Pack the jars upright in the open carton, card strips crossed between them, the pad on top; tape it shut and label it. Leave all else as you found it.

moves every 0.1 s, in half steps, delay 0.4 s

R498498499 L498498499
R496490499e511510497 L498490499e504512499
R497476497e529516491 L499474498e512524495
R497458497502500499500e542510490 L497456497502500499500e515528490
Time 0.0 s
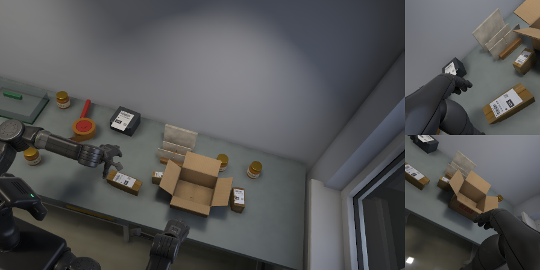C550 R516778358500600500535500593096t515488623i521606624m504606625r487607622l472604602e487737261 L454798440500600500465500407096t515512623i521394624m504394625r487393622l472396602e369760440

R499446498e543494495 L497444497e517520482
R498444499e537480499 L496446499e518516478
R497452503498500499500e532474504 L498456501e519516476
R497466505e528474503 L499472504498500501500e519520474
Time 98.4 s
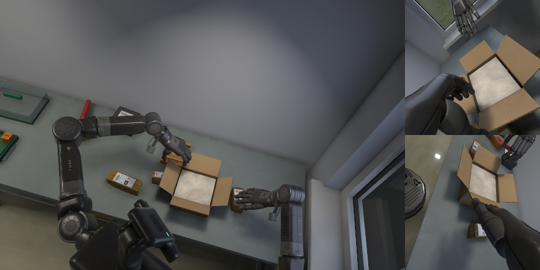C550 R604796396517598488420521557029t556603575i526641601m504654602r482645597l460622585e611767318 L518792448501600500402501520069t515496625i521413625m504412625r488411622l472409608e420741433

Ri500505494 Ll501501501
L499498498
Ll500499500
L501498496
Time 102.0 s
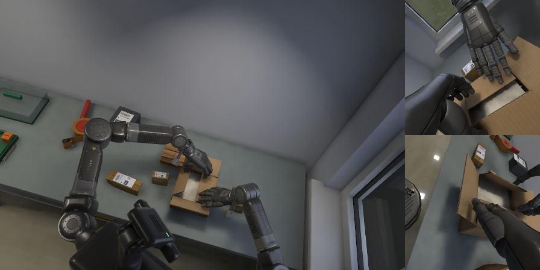C550 R569813404516598489420520557030t556603575i526640601m504656599r482645597l460622585e605777327 L543804442500600500403500523070t515497624i521412625m504411625r488411622l473409609e445743437

hold
Rm500498503
Rm500498502 L498504499
Lm500499501
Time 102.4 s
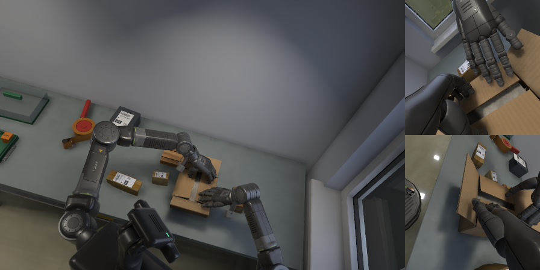C550 R569813404516598489420520557030t556603575i526641601m505656598r482645597l460622585e605777327 L548812441500600500403500523069t515496625i521412625m504411625r488411622l473409609e450747437

Rm499498502 Lt501496500
Rm499496504 Lm499499501
Rm499496504
Ri500499500m499496504 Lm499498501
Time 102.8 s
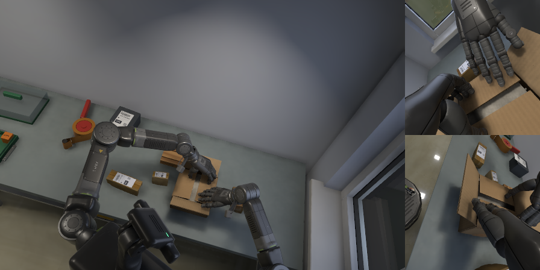C550 R569813404517598488420520557030t556603575i526641601m505656599r482645597l460622585e605777327 L548812441500600500403500523068t515495625i521412625m504412625r488411622l473409609e450748437

Ri500503496m499497504
hold
hold
R502484492 Lt501497499
R504466485 Lt501498499
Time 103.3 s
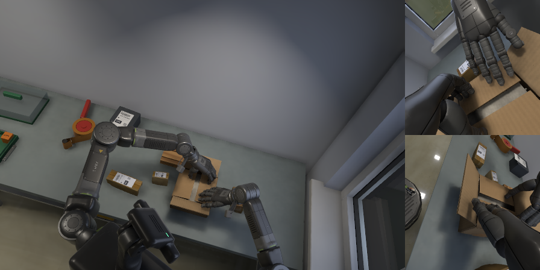C550 R569813404517598488420520557028t556603575i526640601m505653602r482645597l460622585e605777327 L548812441500600500403501523067t515494625i521412625m504412625r488411622l473409609e450748437

R503442474i500499500m501500500
R500428461500502500500i501503496m500502498 Lm500498500
R486434443501506502500m500502497
R472450426505512505500e525484444 Lt501498501
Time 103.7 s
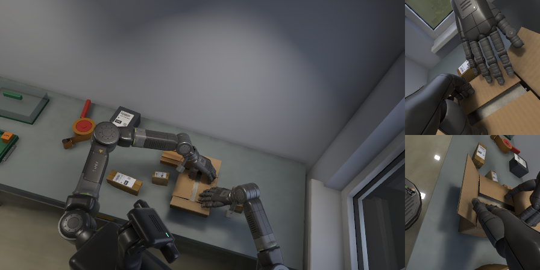C550 R569812404517598488420520557028t556603575i526641601m504652604r482645597l460622585e605777327 L548812441500600500403501523067t515494624i521412625m504412626r488411622l473409609e450748437

R453474409506518508500m500501499e526496426 Lt500499501
R445488401506522510500i500499500e524502417
R441498400506522510500i500503496
R448508408506520508500
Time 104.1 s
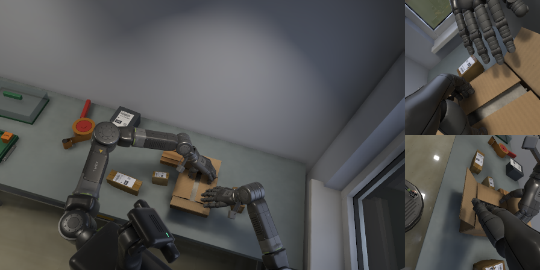C550 R569800397516598489421520558028t556603575i526640601m504653603r482645597l460622585e608772323 L548812441501600500403501523067t515494624i521412625m504412625r488411622l473409609e450748437

R462530438505514505500 Lm500497500
R479554470503508505500
R494566500 Lt501500500m501497500
R502562517i500499500
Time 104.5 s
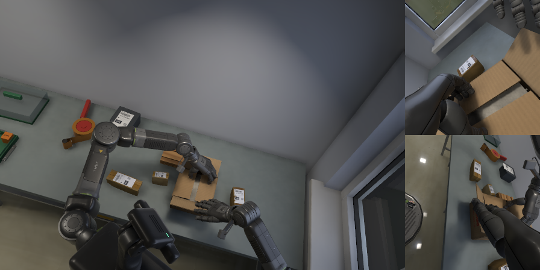C550 R559797378510599492429513569028t556603575i526639603m504654602r482645597l460622585e613772307 L548812441501600500403501523067t515494624i521412625m504412625r488411622l473409609e450748437

R508530539i500503496
R511494553
R513466559 Lm500499501
R513460559r496501499
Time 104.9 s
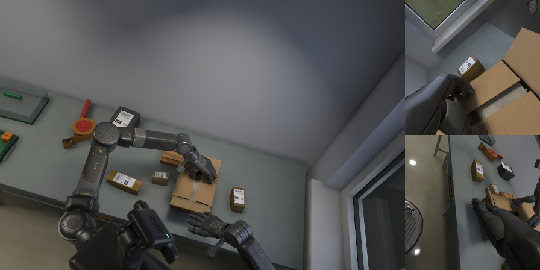C550 R553806370506600494434508574029t556603575i526641600m504654602r482645597l460622585e613777298 L548812441501600500403501522068t515494624i521412625m504411625r488411622l473409609e450748437

R514466564i500499500
R515476568i501502497 L494506498499502502500
R517490569i501503496r494503497l502499501
R516502566r494504495 Lm500500501
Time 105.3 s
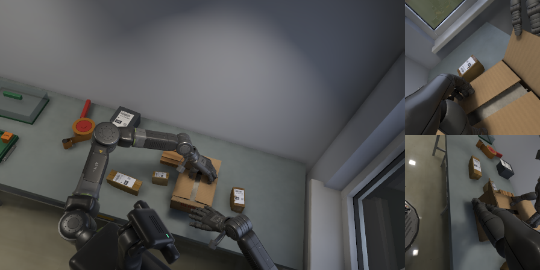C550 R555807379506600494433508574029t556603575i526641600m504654602r486644599l460623584e612778304 L548812441501600500403501522068t515495624i521412625m504410625r488411622l473409609e450748437

R511510553i500504495r493504495 Lt500501500
R507508537l500501500 Lm500500501
R504504518r493503496
Rr496501499
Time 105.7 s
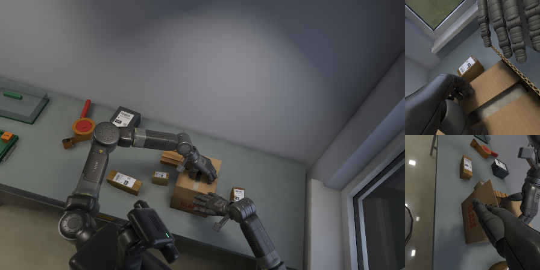C550 R559803392506600493433509574028t556603575i527640602m504654602r485643600l460623585e610777316 L548812441501600500403501523068t515494624i521412625m504410625r488411622l473409609e450748437

R500500500i500499500l499500499
Ri500503496l499501498e502492499 L496502499
Rr496502497 Lt499501500m500501499
Rr497501498l500501499
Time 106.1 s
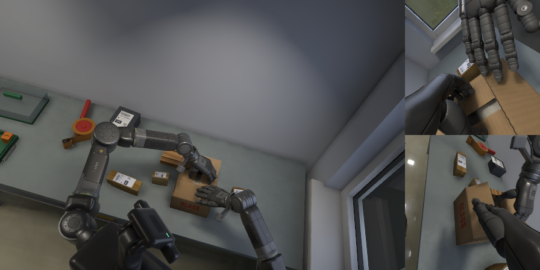C550 R560805401506600494433508574029t556603575i526641601m504654602r482646597l461623585e608777321 L548813441500600500403500523068t515494624i521412625m504411626r488411622l473409609e450748437

Rl500501498
Ri500499500r499500500
R499500498498502499500i501503496m499500499r501498502
Rr501497504 L496492501
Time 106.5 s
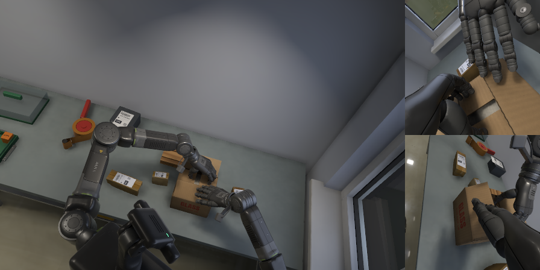C550 R561805401506600494433508574028t556603575i526640601m504654602r481646596l460622586e608776321 L548813441501600500403501523068t515495624i521412625m504411626r488411622l473409609e450748437

Rm499500500r502496504 L495478503
Rm499499501r503496504 L498452508e495478497
Rr504496504 L499422510e500464494
R502502501498498499500i500499500m498500500r504498503 L499412512500492500500e500454492
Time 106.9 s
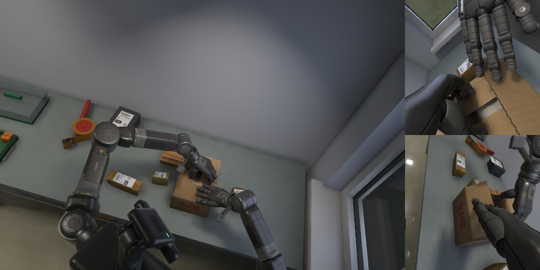C550 R561805401505600494433508574028t556603575i526639603m505654602r479648593l461621587e608776321 L548813441500600500403500523068t515495624i521412625m504411625r488411622l473409609e451748437

R512506503499496498500i500503496m497499501r504497503 L498420516499480502500
R521514508498494499500i500503496r503497504 L494450523498464506500
R530516512498492499500m495499501r503497504 L492472531498448508500
R534520513497492497500r502497504 L489492534496436509500
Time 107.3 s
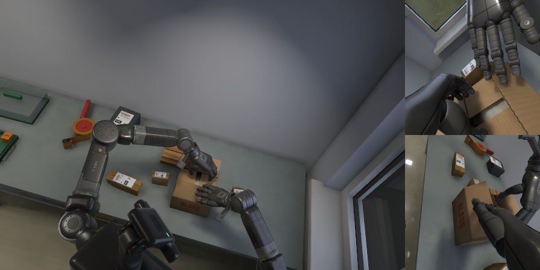C550 R561805401505600494434508575029t556603575i527641600m506653602r480646595l461621588e608777321 L548805442500600500403500523068t515495624i521412625m504412625r488411622l473409609e450744437

R534522511497494497500m494498503r502496505 L488498536496430509500e508446479
R533526509497496497500m493498503r501495506 L488498536496430509500
R532528504 L488496536497428510500e519464482
R531528502m493496505r502494507 L488498538497428510500e521486491
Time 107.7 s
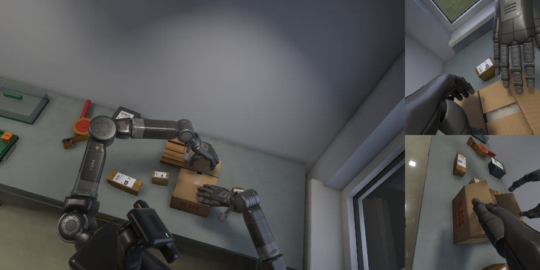C550 R564806403505600495430507571029t556603575i526640601m507655600r482648594l461621588e608777321 L547793447497600498400497501068t515495624i521412625m504412625r488411622l473409609e449735434

R527526499m493495506 L488498538497428510500e525492492
R519520499r502494508 L486502536496432509500e530500495
Rm498496504r500495506 L488508530496438507500e530506497
Rr499496504 L490526522498452506500e527514501
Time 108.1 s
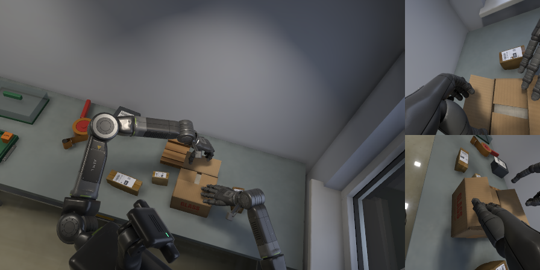C550 R569810405506600496427507568030t556603575i526640601m506657598r482647594l461621588e607779321 L545793454493599493411490455068t515495624i521412625m504412625r488411622l473409609e451726431

Rm500496504r498499501 L495548513499472504500e523524506
Rm500496505r498499501 L496556499e509538515
Rm501496505r498498502 L495544486500498500500e498532514
Rm502496505r498500500 L493516473
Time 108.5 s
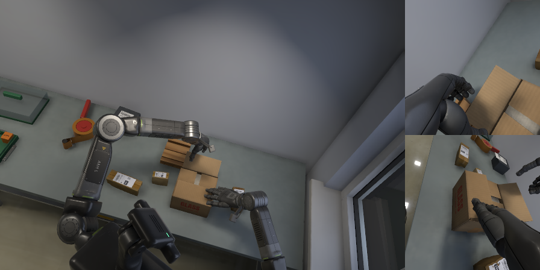C550 R573814406506600495427508568029t556603575i526641601m500655601r485643600l461621587e607780320 L542794461492599486442484420068t515495624i521412625m504412625r488411622l473409609e456726430

Rm502497503 L490482460
Ri500499500m502497503r499501499 L488464449
Ri500503496m503497503r499501498 L486462443i501501500
L485474438
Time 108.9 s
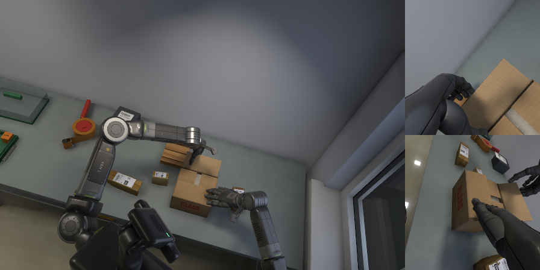C550 R573814406506600495427508568028t556603575i526641601m501653602r483642601l461621587e608780320 L541804462492598485453482413069t515495624i521412625m504412625r488411622l473409609e458731432

Ri501505494m503497503r500499500 L484484436
Rr500502498 L484498436i500503500e494478490
L485512438i500504501
Ri500499500m502497503 L486526443i500505501
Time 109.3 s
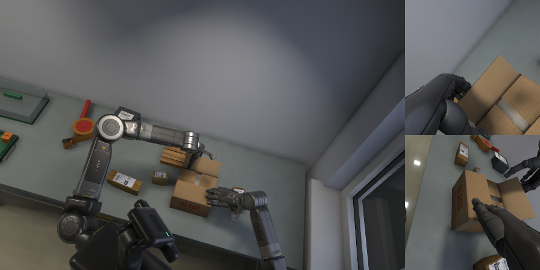C550 R573814406506600495428508569027t556603575i526639603m503653602r482643600l460622587e608780320 L539799454492599485453483413070t515495624i520410625m504412625r488411622l473409609e455727431

L488538449
L490544460
Ri500505494m502497504 L493544473i501504500
Rm502496504 L496534484i501504500
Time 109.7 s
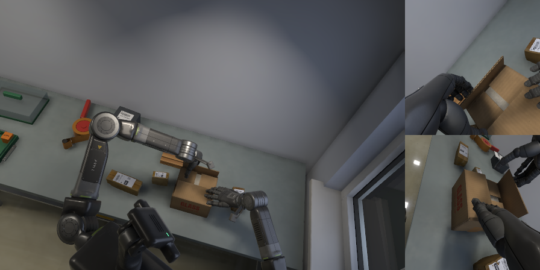C550 R573814406506600495428508569029t556603575i527641600m504653602r482644598l460622587e608780320 L536798442492599485453483413070t515495624i521409625m504412625r488411622l473409609e452722429

Rm502497504 L496520493i501504500
hold
hold
L499502498i500504500
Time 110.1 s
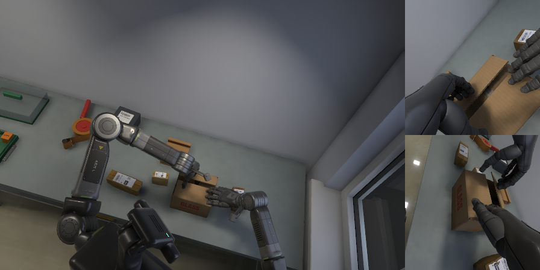C550 R574814406506600495428508569027t556603575i526638603m504653602r482645597l460622587e607780320 L535806434492599485453484413069t515495624i521411626m504412625r488411622l473409609e453724429

R497500495i500499500 L499500498
R501490488i501503496 L498488499
R504476478 L498470499e496484493
R509460467m501497503 L498452499
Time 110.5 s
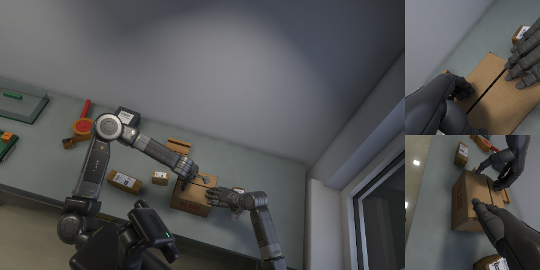C550 R574814406506600495428508569029t556603575i526641600m505653602r482645597l460622587e608780320 L534808433492599485453483413069t515495624i521411625m504412625r488411622l473409609e454725430

R514448462 L498438499
R529430460m499500500 L495422503500504500500
R543414464i500499500m498502497r500499501 L489412510501510498500i500501500
R552404466500502500500i500503496m498503497 L467432533502528494500i500498500e430494500
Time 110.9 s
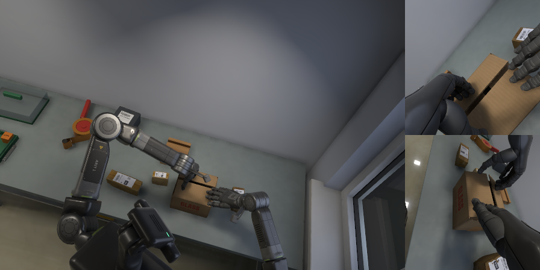C550 R574811403506600495428508569028t556603575i526640601m506652603r482645597l460622587e608779319 L534805433492599485453483413068t515495624i521413625m504412625r488411622l473409609e453724429

R554406469500508500500i500503496 L442464557502546492500i500497500
R545426470500526500500 L423490575503560490500
R540448475502544501500 L416500583505568489500
R533470476504560501500 L416502583505570487500
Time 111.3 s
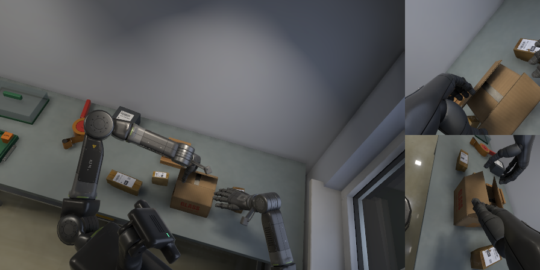C550 R581797396507600494428509569027t556603575i526639602m505652604r482645598l460622586e611774314 L533790434492599486449484416067t515495624i521415625m504412625r488411622l473409609e448719427

R531482477506568502500e509484440 L417502582505570487500e408588505
R529488477506574502500 L417502582505570487500e429590502
R529490477506574502500 L416504583505572489500e458576503
R526490478504574501500 L416504583505572489500
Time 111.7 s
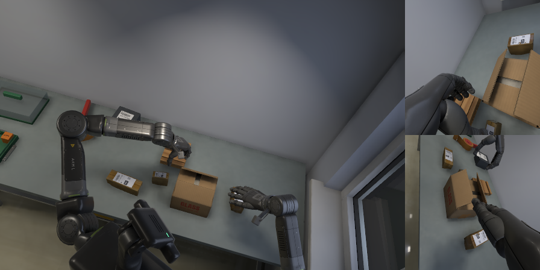C550 R590784390505600494444507582029t556603575i526640601m504654602r482644598l460622586e614767307 L519788449494599491418490443069t515495624i521412625m504412625r488411622l473409609e426727430

R526488478504574501500 L419500582505572489500
R525490477504568501500 L425502573505564489500
R524490479506560500500 L438500562507556489500
R516492486504544499500 L455500544506540493500
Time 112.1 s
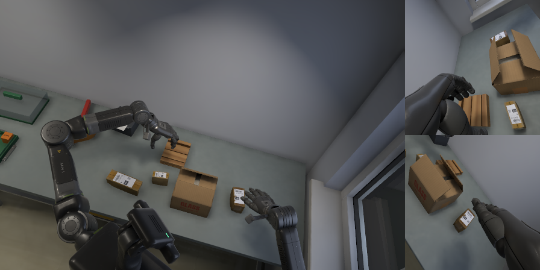C550 R596782386502600497491503599029t556603575i526640601m504654602r482644598l460623586e615764295 L502788466499600495401499487069t515495624i521412625m504412625r488411622l473409609e411744430

R511494490502530501500 L472500528503526497500
L486498513502512499500
R501498496500504500500
hold
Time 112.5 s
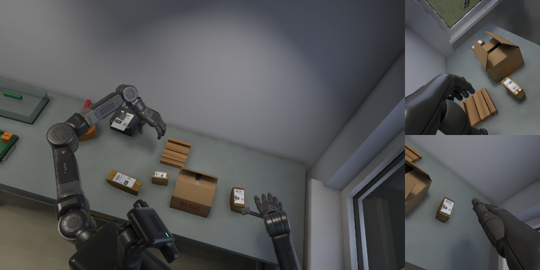C550 R601780382501600500535500594029t556603575i526640601m504654602r482644598l460623586e615762290 L488789481506600497404506529069t514495624i521412625m504412625r488411622l473409609e414751433

hold
hold
B502503504
B506512514
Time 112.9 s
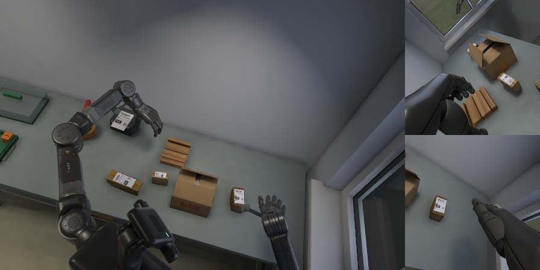C550 R602779382500600500543500590029t556603575i526641601m504654602r482644598l460623586e615762291 L486789483507600498407507536069t514495624i521412625m504412625r488411622l473409609e418751434

Rl500501498 B512526530
B518540544
B523550555
B526556562
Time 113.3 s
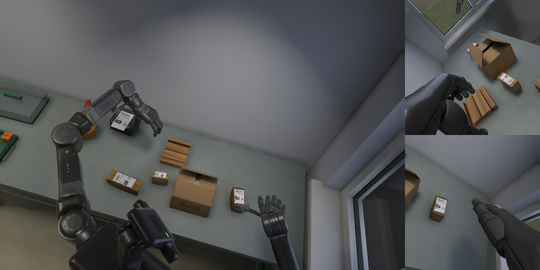C550 R602779383500600500543500590029t556603575i526641601m504654602r482644598l460623586e615762291 L485789484507600498407507535069t514495624i521412625m504412625r488411622l473409609e418751434

Ri500499500l499502498 B526557564
Ri500503496 B524554561
B520546552
Rl500502498 B516536541
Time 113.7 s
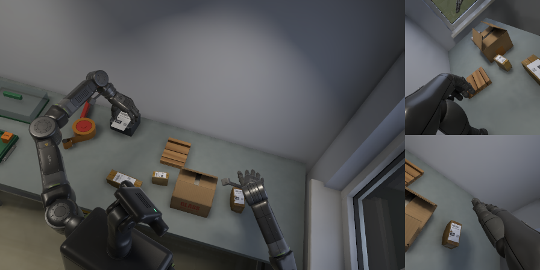C550 R582779414500600500530500595029t556603575i526641601m504654602r482644598l461622587e609762320 L453789499507600499403507523069t514495624i521412625m504412625r488411622l473409609e397751440

B511523526
Ri501503496
hold
Ri500499500
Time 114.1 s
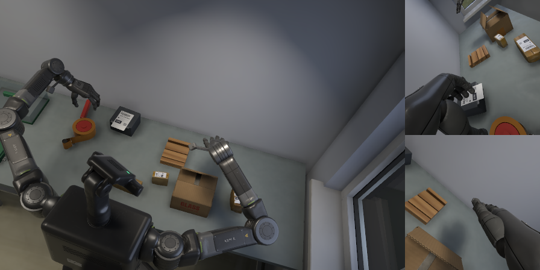C550 R551779449501600500514500599028t556603575i526640601m504654602r482644598l460623585e594762362 L410790511507600500400507506069t514495624i521412625m504412625r488411622l473409609e363751443

Ri500503496
hold
hold
hold
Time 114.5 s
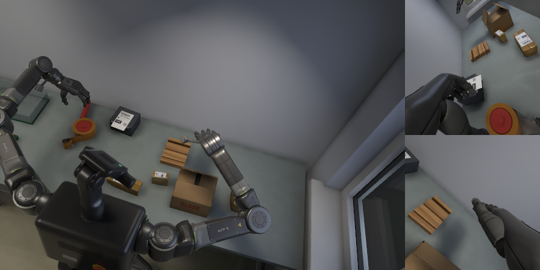C550 R546779454500600500511500599029t556603575i527641601m504654602r482644598l460624584e589762372 L403789512507600500400507503069t514495624i521412625m504412625r488411622l473409609e354751443

Ri500499500
Ri501503496
hold
hold
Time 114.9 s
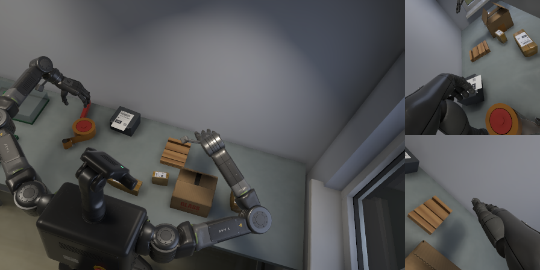C550 R546779455500600500511500599029t556603575i526641601m504654602r482644598l460624584e589762373 L403789513507600500400507503069t514495624i521412625m504412625r488411622l473409609e355751444

Rl500501498
Rt512491505i499497502m500497503
Rt523465522i497485513m500489510r501494506l501500500
Rt512435540i495473520m500473519r503485513l503495506
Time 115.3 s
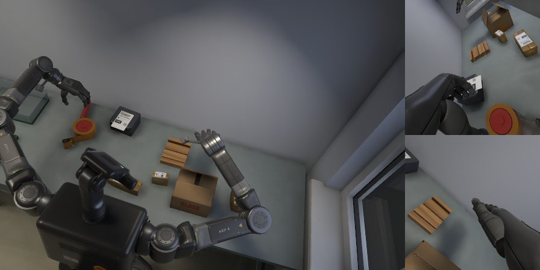C550 R546779455500600500511500599029t556603575i527641601m504654602r482644598l460624584e589762373 L403789512507600500400507503069t514495624i521412625m504412625r488411622l473409609e355751444

Rt476412545i496473517m500461519r504472520l507491510
Rt445416531i497481510m500468513r504476515l510484514
Rt449448513r502484509
Rt470470499m500491502r501487505
Rt489487497m500495500r501491503l502496503
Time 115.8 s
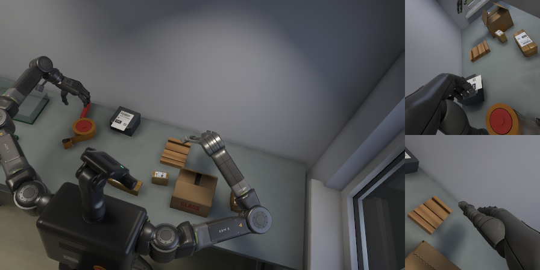C550 R546779455500600500511500599044t577575593i524625614m504642612r483638604l462622587e589762373 L403789512507600500400507503069t514495624i521412625m504412625r488411622l473409609e355751444

Rt492493498 L501502498t501503500i500496500m500496500r500497500l500497499
L502518499t501509500i500490500m500491500r500491500l500493497
L506542502500502500500t500514499i499489500m500486500r500489500l500491496
Rt499500500 L511572505t500516497i500484497m500483499r500486499l500490495
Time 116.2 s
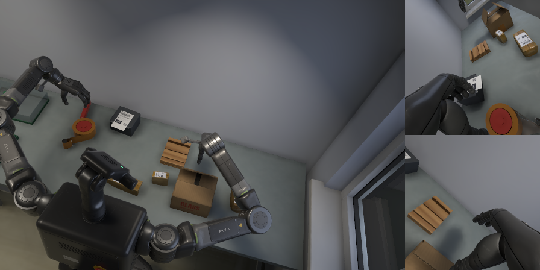C550 R546779455500600500511500599096t523494625i521606624m504610625r487613620l471606601e589762373 L403789512507600500400507503069t514495624i521412625m504412625r488411622l473409609e355751444

L515588506500504500500t500517494i500483494m500482496r500482495l500488493
L511578505t500516493i500481491m500485493r500484494l500486491
L507550504t502514492i500486492m500487492r500484492l499485488
L502522501t500509494r500491494
